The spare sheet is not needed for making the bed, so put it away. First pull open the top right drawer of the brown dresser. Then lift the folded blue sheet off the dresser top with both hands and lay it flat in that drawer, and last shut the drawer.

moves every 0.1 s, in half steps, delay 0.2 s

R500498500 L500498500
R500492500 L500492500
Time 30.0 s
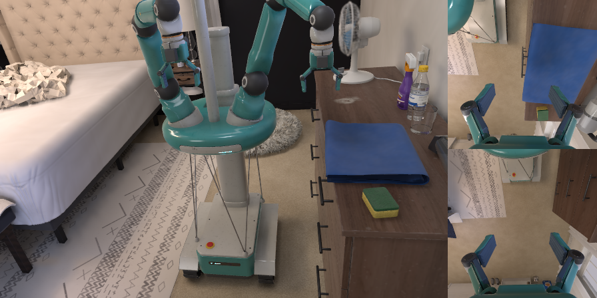C528 R455580513500600500599500483096e422538574 L569603529500600500599500483096e545532596

R500480500e500482500 L500480500e500482500
R501464502e498464501 L500462503e500464500
R500450503e500454500 L500450503e498454501
R500444503e502458499 L500444503e498456501
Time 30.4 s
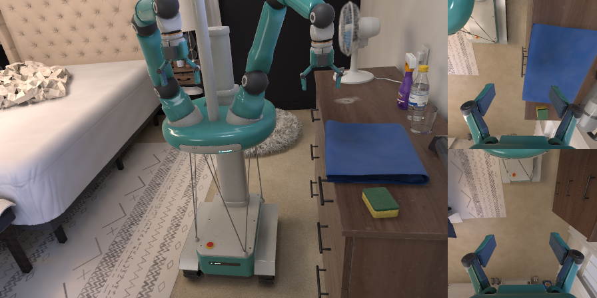C528 R455577512500600500599500483096e422537574 L569600529500600500599500483096e545531596

R500448500e502458499 L500450500e500458500
R500456500e500458500 L500456500e500458500
R500460500e498458501 L500460500e500458497
R500468500e497456502 L500468500e500458497
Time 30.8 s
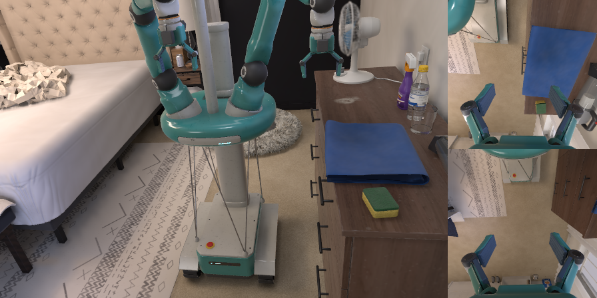C528 R455567513500600500599500483096e422527574 L569589529500600500599500483096e545521596

R500482500e497472502 L501484502e500474497
hold
L500498500
hold
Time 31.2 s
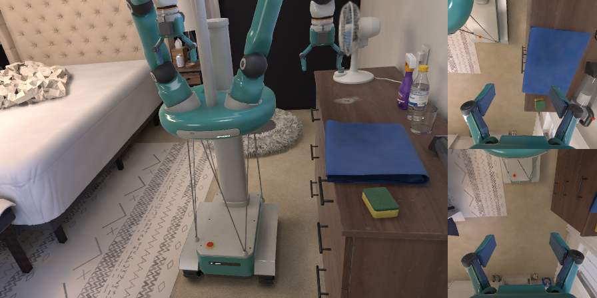C528 R455562513500600500599500483096e422519574 L569584529500600500599500483096e545513596

hold
R493504500498498497500 L494506499500500497492
R483514498497498492500 L490518493501500494484
R466526491496496485500 L479538486502500489500
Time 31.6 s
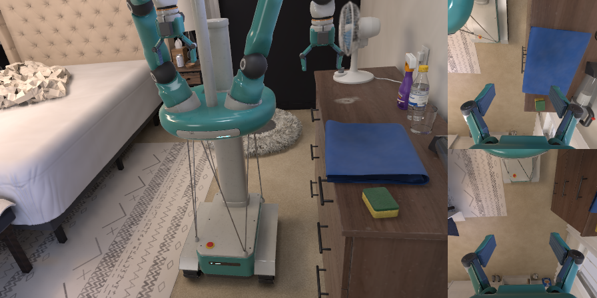C528 R455562512500600500599500483096e422519574 L569584529500600500599500483096e545514596

R452536486494492479500 L472554479504498485482
R440548483492490476500 L464568472503498480500
R431556482491490472500 L462578469503498478492
R428558481490490470500 L459582468505498476500
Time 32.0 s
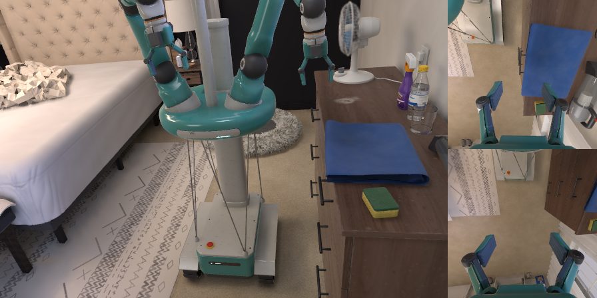C528 R447569510512599497598487488096e414518577 L564594526509600502598491484073e546514593

R428558481490488470500 L458582467505498476490
R430558480490488470500 L458582467503498478500
R428558481490490470500 L459584468503498478489
R428558481491490472500 L457582470503498478500
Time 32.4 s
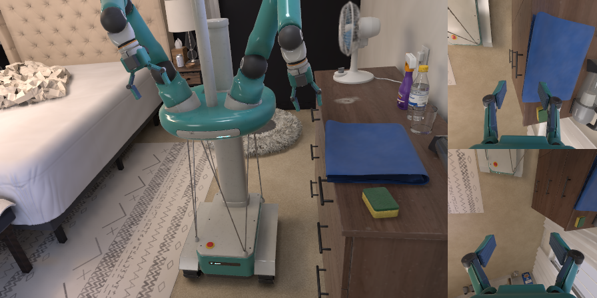C528 R432582506534594492594465497096e400519581 L555612518527596506595475484058e547517578

R431558482491488472500 L460582470503496478494
R437552482491488474500 L468584471503496478500
R445544486492490479500 L476586475503496478496
R461530492494494485500 L490588480502496476500
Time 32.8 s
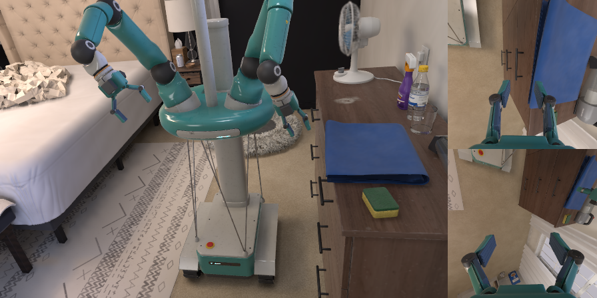C528 R417595502555583490584446507096e390524577 L547631512542590510590459485047e542525555

R478518497496496491500 L504590485502496476497
R492506499 L516592491502496476500
L522594493502494476500
L525592494503494478500
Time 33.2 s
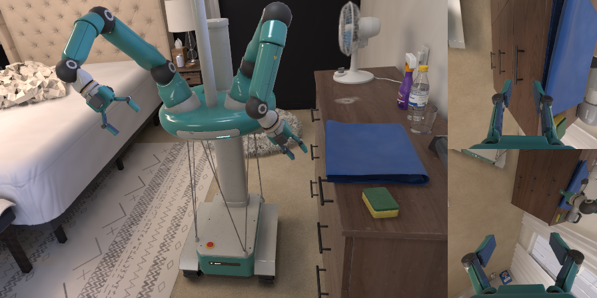C528 R409601500563577489577438513096e384530573 L545650507557581514582444486040e535541535

L526588495504496479500
L529578498502498483500
L531570504499498488500
L530556507
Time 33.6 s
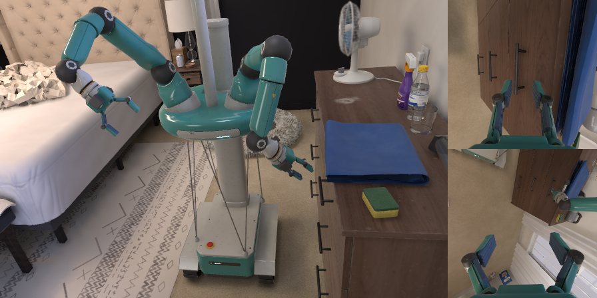C528 R409601500563577489577438513096e383530573 L551671506569570519572432487040e532563521

L528542507499500498500
L521526504
L514516505
hold
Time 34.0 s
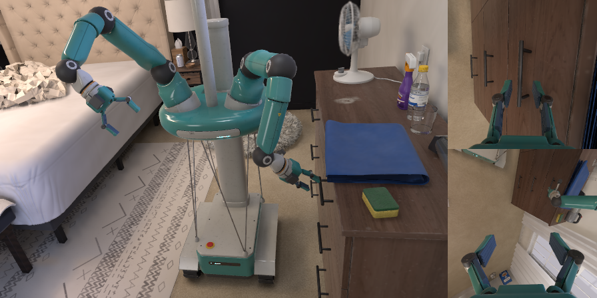C528 R409601500563577489578438513096e383530573 L557682507572567519570429488040e535576517

L501500502
hold
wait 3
R500494503 L501494502
hold
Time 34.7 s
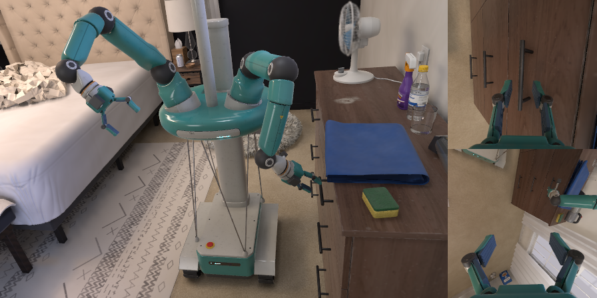C528 R409601500563577489578438513096e383530573 L558684507572567519570429488040e536578517

hold
R501498502
hold
hold
L508504504
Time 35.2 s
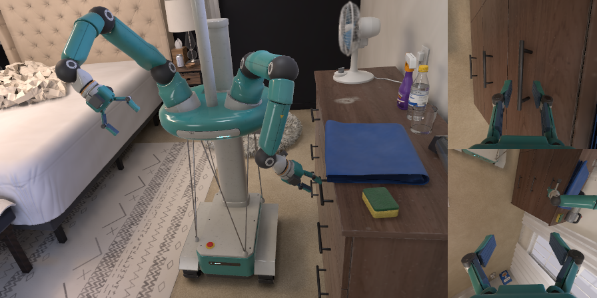C528 R409601500563577489578438513096e383530573 L558683507572567519570429488040e536578517

L518514507
L527524510
L534530512
L530526510
L523518508
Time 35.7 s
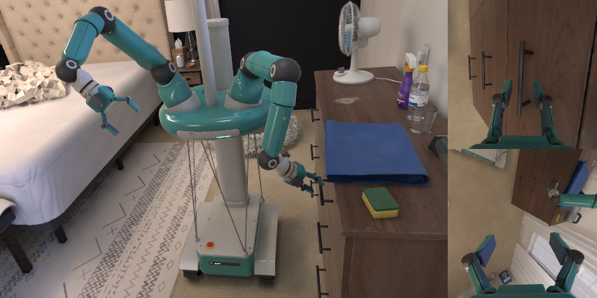C528 R409601500563577489578438513096e383530573 L561687508571567519570429488039e539580517

L512508503
hold
hold
L498498501500500500461
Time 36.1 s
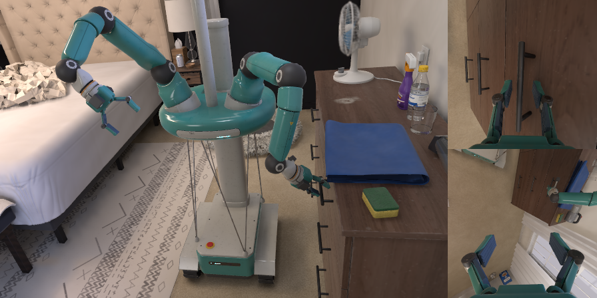C528 R409601500563577489578438513096e383530573 L566691510571567519570429488040e543585518

hold
hold
hold
L501496502
hold
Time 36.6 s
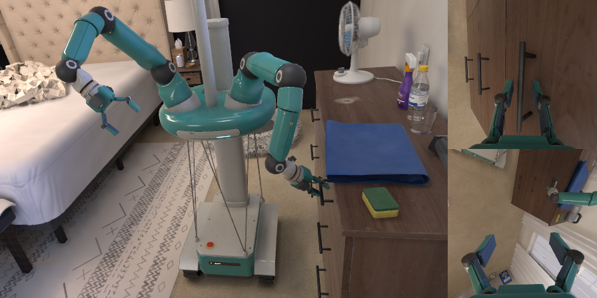C528 R409601500563577489578438513096e383530573 L566692510571567519570429488029e542585518

hold
hold
hold
hold
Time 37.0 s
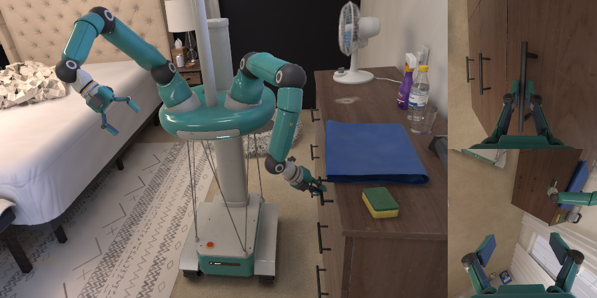C528 R409601500563577489578438513096e383530573 L566692510571568519570430488012e542585518

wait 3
L503492500
L497492502
L484492505
L465492506
L437492512
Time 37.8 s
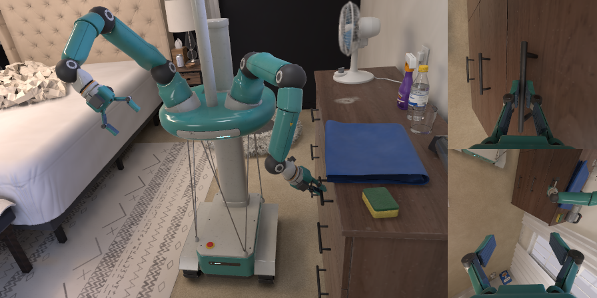C528 R410601500563577489578438513096e383530573 L566692510571568519570430488011e542585518

L412492516
L394492519
L393492518
L392492519
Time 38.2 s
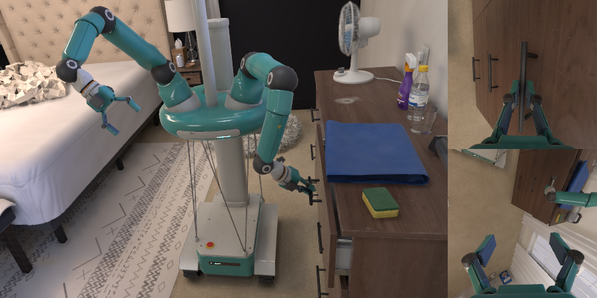C528 R409601500563577489578438513096e384530573 L553692512572567518570429488011e535585516

L392492519
L392492519
L392492519
L392492519
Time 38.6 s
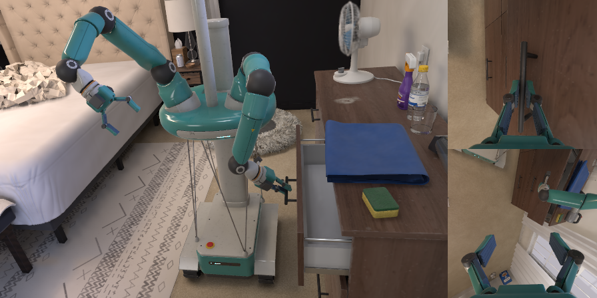C528 R409601500563577489578438513096e384530573 L532692516572567519570429488011e517586514

L392492519
L393492518
L394492519
L399492519
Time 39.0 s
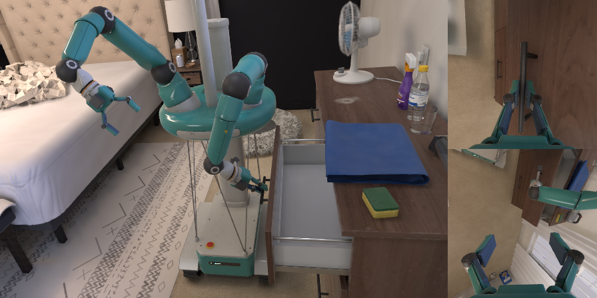C528 R409601500563577489578438513096e384530573 L510692520572567519570429488011e498586516

L405492517
L421492514
L437492512
L459492508
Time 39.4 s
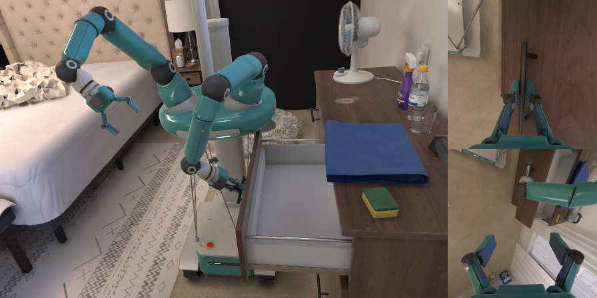C528 R409601500563577489578438513096e384530573 L490692523572567519569429488011e481588522

L475492504
hold
L496492501
hold
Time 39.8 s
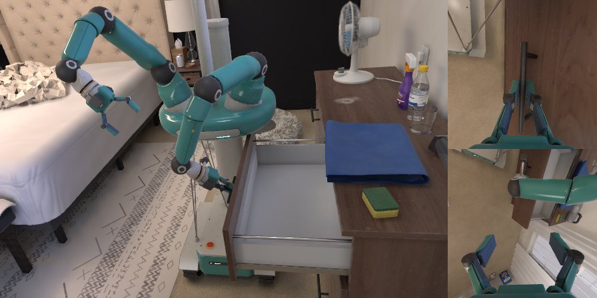C528 R409601500563577489578438513096e383530573 L483692525572567519570429488011e474590526

hold
L500496503
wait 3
L500496503500500500525
hold
hold
L500498500
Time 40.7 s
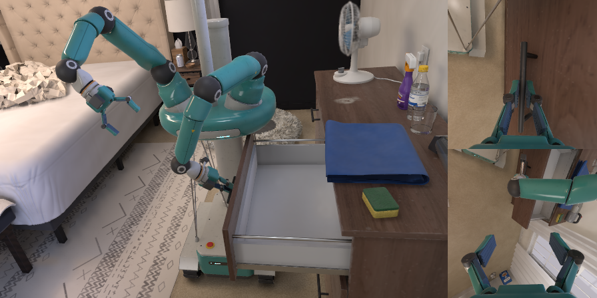C528 R409601500563577489578438513096e383530573 L483692525572567519570429488011e474590526

hold
hold
hold
hold
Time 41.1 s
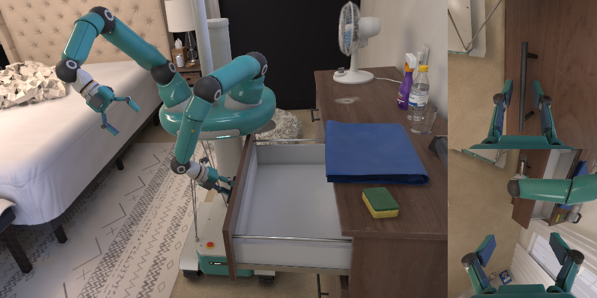C528 R409601500563577489578438513096e383530573 L482692525572567519570429488037e473590526

L498494501
L496484501500500503500
L489472498499502508500
L483458498498502514500
L482442499496502518500
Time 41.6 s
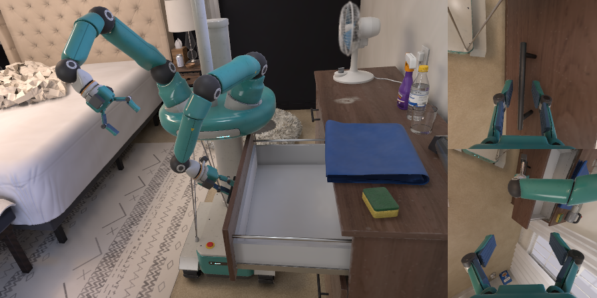C528 R409601500563577489578438513096e383530573 L482691525571568519570430488037e474588526

L483424498497504522500
L489410498495504524500
L496398501495504524500
L507396502497504522512
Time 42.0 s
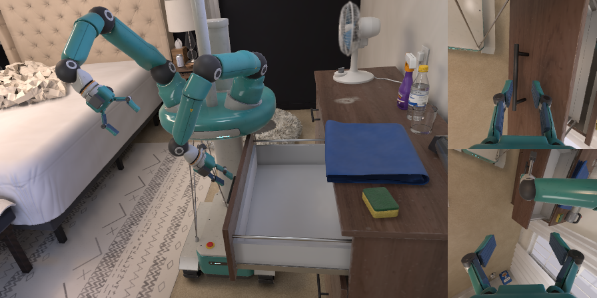C528 R409601500563577489577438513096e383530573 L478677524561578515580441487037e476572528

L523404500497504520500
L543418498498502517522
L565436494499502516500
L584450492498502514515
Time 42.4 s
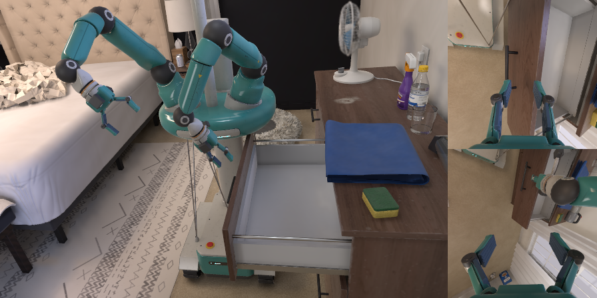C528 R409601500563577489577438513096e383530573 L481657524547587510588454487048e488548534

L598462491498502511500
L606466491497502510516
L607468489497502510500
L606468488497502510517
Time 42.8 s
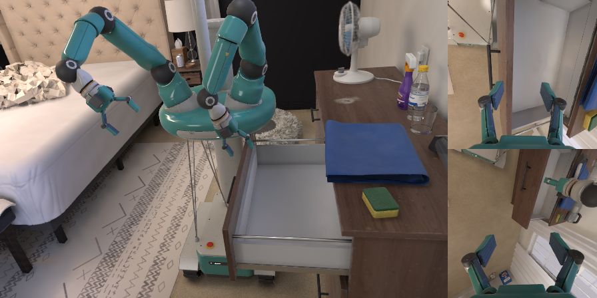C528 R409601500563577489577438513096e383530573 L499647522538592509592463486071e508535538

L607468489499502508500
L607468489499502508512
L606470491497502510500
L606472488497502510500
